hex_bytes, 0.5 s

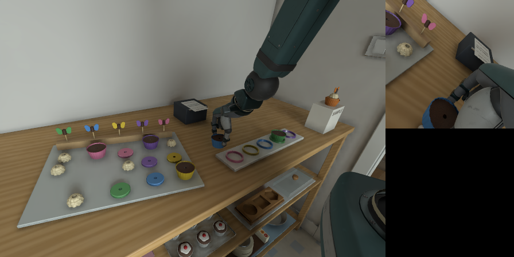R 110 316 547, 0 100 0, -39 0 92, 28, tips 15 16 124, 15 73 126, 6 44 65. Base. Camera 1213, 3 47 88, 100 -7 0

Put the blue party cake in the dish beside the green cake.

2307FF8037F97FCB47DBC800800800800800800800800800800800800
